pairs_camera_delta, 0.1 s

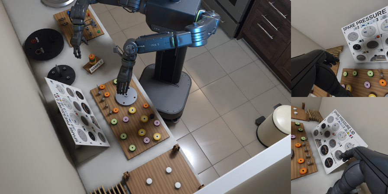R -346 -259 1541, 16 54 83, -37 81 -45, 81, tips 13 -11 103, 20 89 104, 5 90 105, -9 34 56, -18 33 50. L -112 -65 1363, -2 47 88, 34 -83 45, 81, tips 13 10 103, 18 -89 104, 3 -90 105, -11 -90 102, -24 -88 86. Base. Camera 1515, 2 -47 -88

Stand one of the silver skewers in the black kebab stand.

R: position x=+25 y=+46 z=-2 rotation rx=-2.0 ry=+3.8 rz=-1.8 thumb thumb_x=+0 thumb_y=+0 thumb_z=+0 index index_x=+0 index_y=+0 index_z=+0 middle middle_x=+0 middle_y=+0 middle_z=+0 ring ring_x=+0 ring_y=+0 ring_z=+1 little little_x=+1 little_y=+0 little_z=+0 | L: position x=+0 y=+0 z=+0 rotation rx=+0.0 ry=+0.0 rz=+0.0 | base forward=+0 left=+0 turn_left=+0.0
